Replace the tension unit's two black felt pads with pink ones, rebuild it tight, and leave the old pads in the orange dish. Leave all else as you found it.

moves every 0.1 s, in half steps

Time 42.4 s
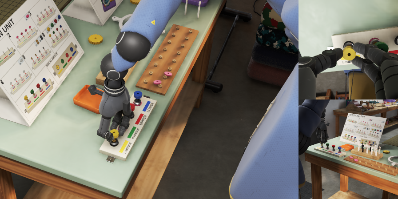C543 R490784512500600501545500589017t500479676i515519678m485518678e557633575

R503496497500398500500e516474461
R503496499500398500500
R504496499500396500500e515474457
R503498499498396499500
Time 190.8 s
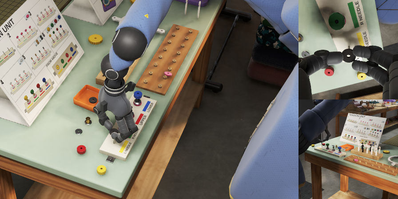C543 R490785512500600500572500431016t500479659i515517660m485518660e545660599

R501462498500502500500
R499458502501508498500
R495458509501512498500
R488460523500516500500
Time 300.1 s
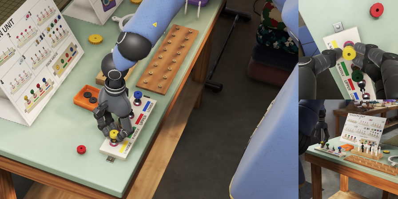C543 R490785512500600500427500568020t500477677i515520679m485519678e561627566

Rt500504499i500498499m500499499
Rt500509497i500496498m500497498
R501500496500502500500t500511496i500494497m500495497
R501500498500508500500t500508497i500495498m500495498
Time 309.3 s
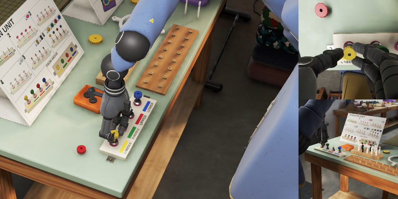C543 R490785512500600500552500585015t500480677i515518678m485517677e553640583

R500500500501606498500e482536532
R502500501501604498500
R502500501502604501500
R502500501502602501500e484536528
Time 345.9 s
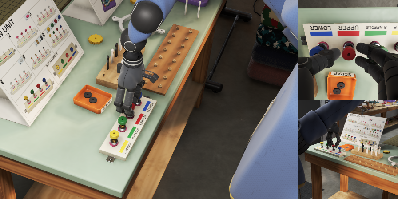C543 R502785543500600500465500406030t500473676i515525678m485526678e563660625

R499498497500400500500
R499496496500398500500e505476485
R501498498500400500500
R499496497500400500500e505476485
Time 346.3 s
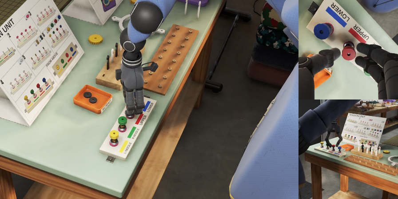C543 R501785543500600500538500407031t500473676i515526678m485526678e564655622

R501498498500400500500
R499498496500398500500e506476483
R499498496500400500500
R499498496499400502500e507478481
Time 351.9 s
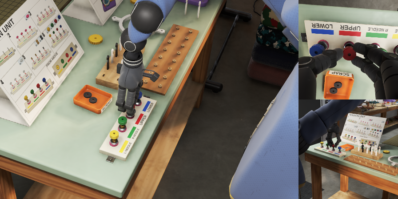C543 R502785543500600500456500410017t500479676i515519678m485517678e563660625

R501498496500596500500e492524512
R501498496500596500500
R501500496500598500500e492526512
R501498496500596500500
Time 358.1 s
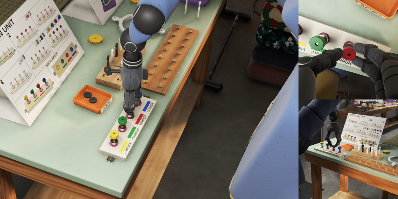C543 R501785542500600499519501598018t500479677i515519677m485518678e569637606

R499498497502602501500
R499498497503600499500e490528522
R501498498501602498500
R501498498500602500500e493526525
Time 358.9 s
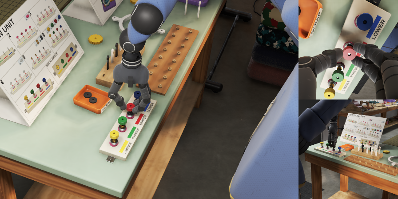C543 R501785543500600500600500498017t500479677i515519677m485518677e566648616

R503498499500602500500e493528521
R503498499500600500500
R501500498501602498500
R503500499501600498500e490526516
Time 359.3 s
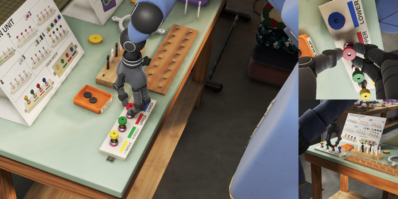C543 R501785543500600499572500430017t500479677i515519677m485518677e564654621

R503498497503598499500
R503498497502598501500
R501500496500596500500e493528519
R501500496500596500500
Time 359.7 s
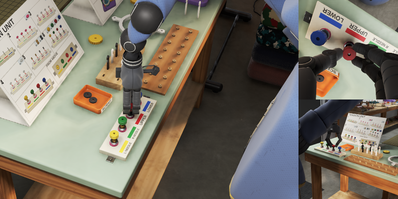C543 R501785543500600500499500400017t500479677i515519677m485518677e563658624

R501498496500598500500e493526514
R501498496500598500500
R501500496500596500500e495526515
R501500496500598500500
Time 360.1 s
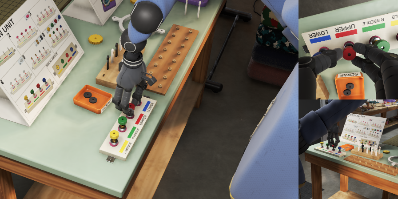C543 R502785543500600500440500420017t500479677i515519677m485518677e562663627

R502498494500596500500e493526513
R500500494500598500500
R499500496500592500500t500510496m500494498e494522511
R499498496500560500500
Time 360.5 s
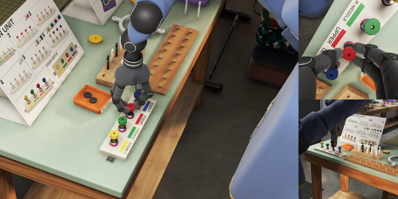C543 R502785543500600500401500486017t500479677i515519677m485518677e561668629

R499498496500526500500
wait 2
Rt500508497i500495499m500495499
Rt500503499i500498500m500498500
R499496497500496500500t500499500i500501500m500501500
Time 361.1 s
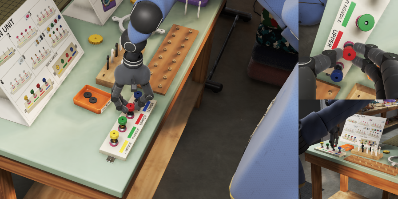C543 R502785543500600500400500498018t500478676i515519678m485518678e560668629

R499494497500490500500t500498500i500502500m500502500
R499496497500458500500t500497500i500503500m500503500
R501496498500424500500t500497500i500504500m500504500e506484494
R501498498500408500500
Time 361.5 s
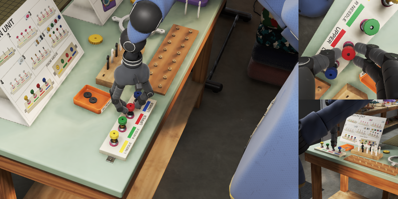C543 R502785543500600500405500469025t500475677i515522678m485521678e561666628

R501496498500404500500m500504500e507478492
R501498498500402500500i500502500
R499498497499402502500e508480490
R499498497499404502500t500499500i500502500m500501500
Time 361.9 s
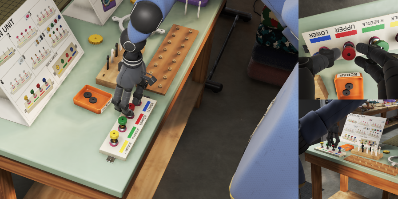C543 R502785543500600500448500414029t500473677i515525678m485525678e562662626

R499496497500402500500m500501500
R499498497502400501500e503478484
R499498497500400500500
R499498496500400500500e507476486
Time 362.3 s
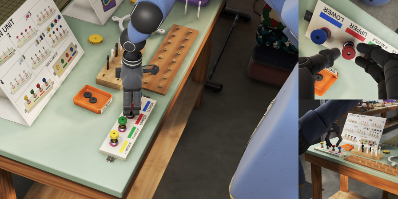C543 R501785543500600500519500402031t500473677i515526678m485526678e563657623

R499498497500400500500
R499496496500400500500e506476483
R501498496500400500500
R501498496499398502500e506476483
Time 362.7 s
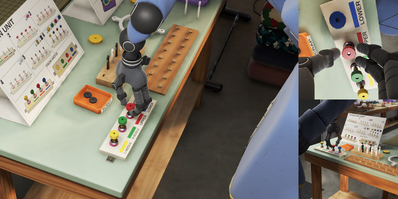C543 R501785543500600500580500440031t500473677i515526678m485526678e565651619

R501498496500400500500
R499498497500400500500
R499498497500400500500e509478482
R501498496500398500500
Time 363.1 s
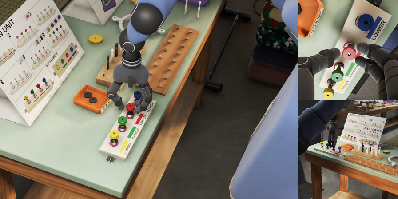C543 R501785543500600500600500501031t500473677i515526678m485526678e566646615

R504496495499400502500e509474480
R501498496499400502500
R501498498500400500500
R501498496500400500500e506478477
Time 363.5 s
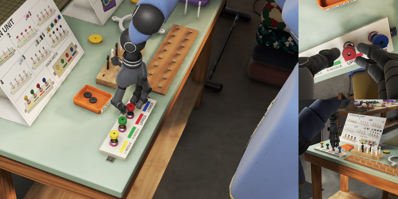C543 R501785543500600500567500575031t500473677i515526678m485526678e568641610

R501498496500400500500
R503498497500400500500e509476476
R503498497500398500500
R503496499500400500500
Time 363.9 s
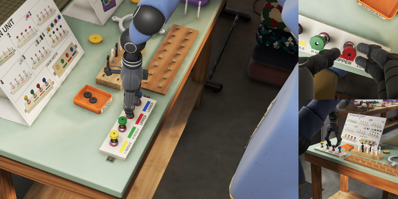C543 R502785542500600500498500600031t500473677i515526678m485526678e569635604

R503496499500400500500e507478475
R502498501500404500500
R501498498500436500500
hold
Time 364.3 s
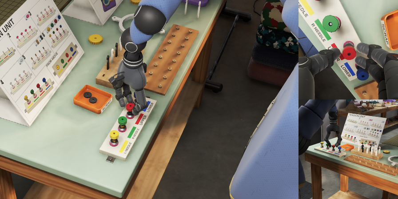C543 R502785543500600500442500581031t500473677i515526678m485526678e571631599

R499498497
R499498497500500500500
hold
hold
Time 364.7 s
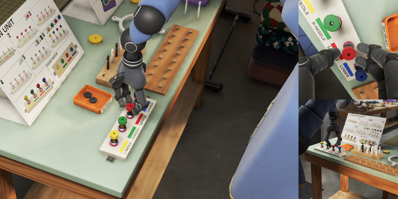C543 R502785543500600500438500578031t500473677i515526678m485526678e571631599

Rt500504500i500497500m500497500
R503498497500502500500t500506500i500496500m500495500
hold
R501500498t500506500i500496500m500495500
Rt500502500i500496500m500495500
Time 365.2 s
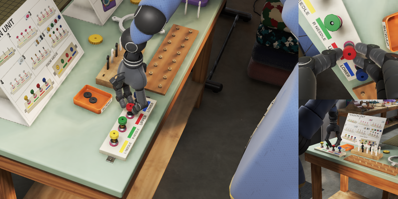C543 R502785543500600500438500579021t500478677i515522678m485521678e571631599

R499500497500502500500t500500499i500496500m500495500
Rt500500499i500496500m500501500
Ri500496500m500501499
Rt500505499i500499500m500497499
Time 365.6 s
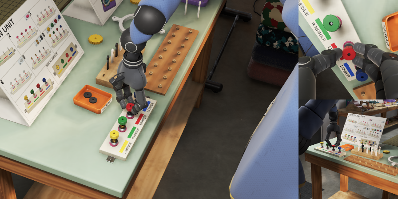C543 R502785543500600500439500579019t500477677i515518678m485519678e571631599

R501500496500508500500t500508498i500498499m500494499e499500497
R501500496500542500500t500506498i500499499m500496499
R499498496502580501500t500506498i500497499m500496499
R499498497502598501500t500506498i500495498m500495498
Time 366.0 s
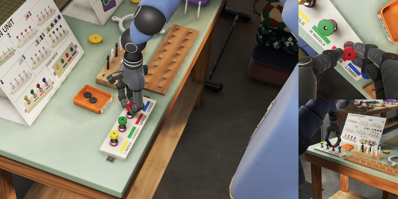C543 R502785542500600500465500594017t500479676i515519678m485518678e570633601

R499498497500602500500t500507498m500494498e489526530
R499498497500600500500t500508497i500494498m500493498
R499498497500600500500t500510497
R501498498500600500500i500494498e492528527
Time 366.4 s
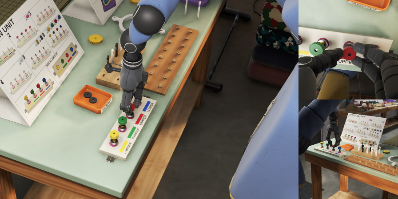C543 R501785542500600500538500593016t500480676i515518678m485517678e568638608

R501498498500600500500t500509497
R501498498502600501500
R500498500501602498500e489528524
R500498500501602498500
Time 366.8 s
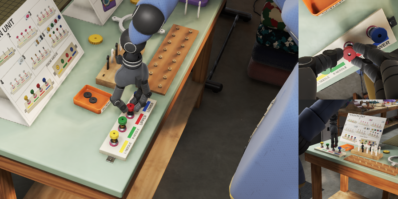C543 R501785543500600499590500543015t500480677i515518678m485517678e567644613

R501498498500600500500
R503498499502602501500e493528521
R503498499501600498500
R503498499501600498500e491526518
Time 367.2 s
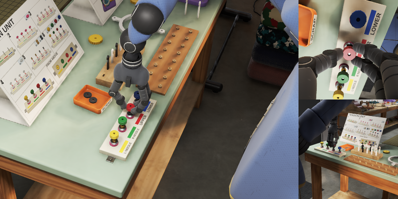C543 R501785543500600500596500471015t500479677i515518678m485517678e565649618

R503498499500602500500
R503498497502600501500e491526518
R503498497501600498500
R503498497501600498500e492526516
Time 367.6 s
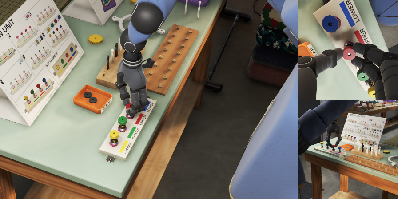C543 R501785543500600500550500414015t500479677i515518678m485517678e564655622

R503498497500600500500
R503498497500596500500e495522515
R501498496500578500500
R501498496500562500500
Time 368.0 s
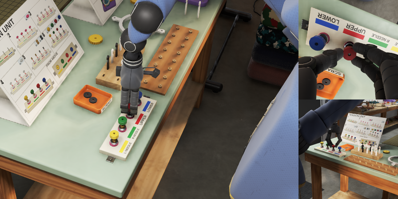C543 R501785544500600500491500400015t500480676i515518678m485517678e563659625

R501498496500558500500
R501498496500558500500e495514507
R501498496501558498500t500508497i500495498
R502498494500556500500t500506498i500497499m500496498
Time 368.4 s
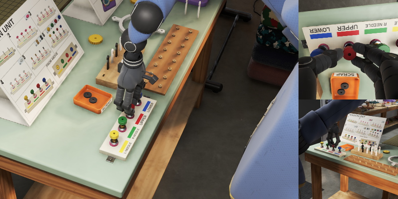C543 R502785544499600500450500413015t500480676i515518678m485517678e562662626

R499498496500556500500
R501496496500556500500t500507498i500497499m500495498e497514508
R499498496500558500500t500508497i500496499m500493498
R499498496500558500500t500507497m500494498
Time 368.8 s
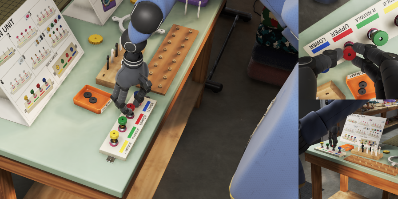C543 R502785543500600500416500445015t500480677i515517677m485517678e561665628

R499496496500558500500t500507498i500497499m500495498e497514508
R499498496500558500500t500508497m500494498
R499498496500558500500t500509497i500496499m500493498
R499498497500550500500
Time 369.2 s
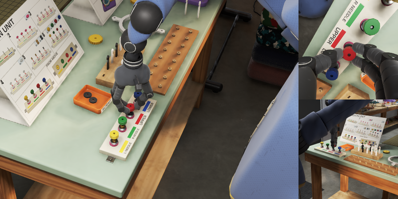C543 R502785543500600500402500479015t500479677i515517677m485517678e560668629

R499498497500528500500
hold
R501498498500500500500
hold
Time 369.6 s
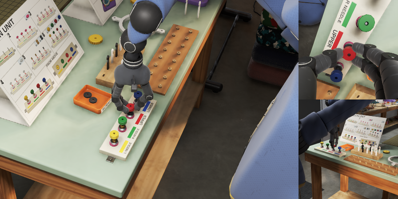C543 R502785543500600500400500497015t500479677i515516677m485517678e560669630

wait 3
Ri500497498
Rt500504499i500499499m500497499
Rt500499500i500501500m500501500
Rt500498500i500502500m500502500
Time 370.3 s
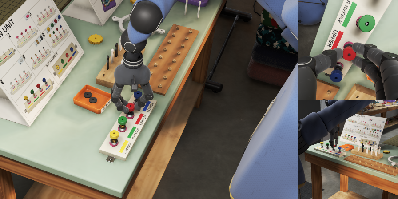C543 R502785543500600499400500496018t500478677i515517677m485519678e560669630

Rt500497500i500503500m500503500
Rt500496500i500504500m500504500
Rt500491500i500511501m500510500
Rt500484500i500522500m500517500
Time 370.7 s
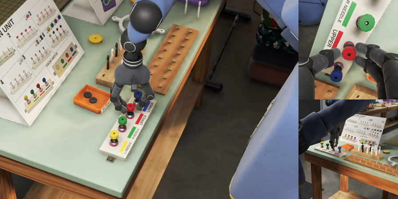C543 R502785543500600499400500496032t500471677i515525678m485526678e560669630

Rt500479500i500525500m500522500
Rt500485500i500517500
hold
Ri500502500
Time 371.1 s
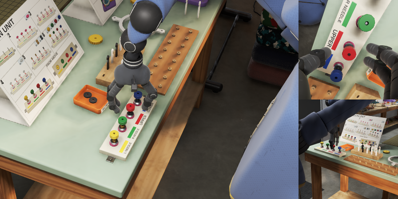C543 R502785543500600499400500496069t500453677i515546678m485545678e560669630

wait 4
R501496496
R501482496500490500500
R499462496500478500500e517460489
R499442497500466500500e533422473
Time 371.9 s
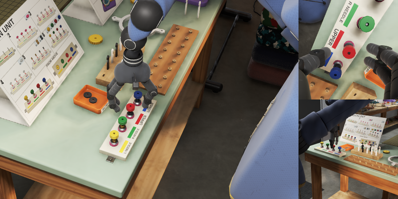C543 R502782543500600499401500489070t500453677i515546678m485545678e562666629

R501424498502458501500e540418472
R503414497502450501500e541432481
R501400498500442500500e545434482
R498390499500436500500e550430478
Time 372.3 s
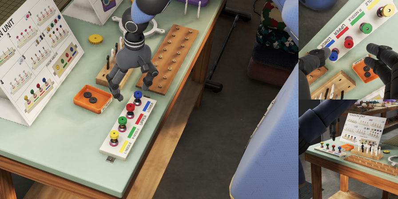C543 R502764543500600500411500454070t500453677i515546678m485545678e571649623

R499392497501438498500e547434474
R501406496501444498500e541444474
R499430496501458498500
R499454497500472500500
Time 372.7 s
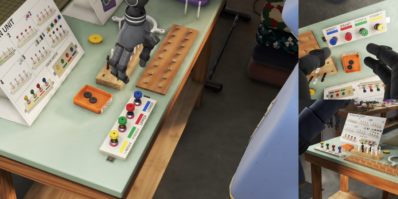C543 R502745543500600500436500423070t500453677i515546678m485545678e580636618

R501478498
hold
hold
hold
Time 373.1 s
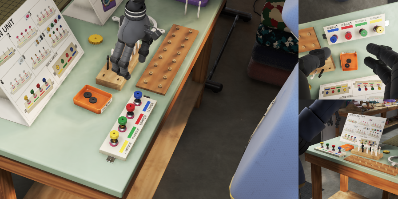C543 R502742543500600500441500419070t500453677i515546678m485545678e582635618

hold
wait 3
R499498496
hold
hold
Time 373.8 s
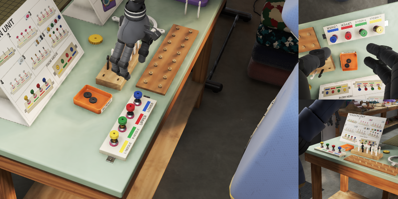C543 R502742543500600500441500420070t500453677i515546678m485545678e582635618

hold
hold
hold
hold
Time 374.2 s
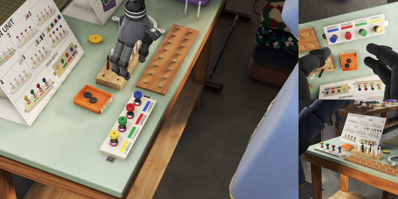C543 R502742543500600500441500420070t500453677i515546678m485545678e582635618

done
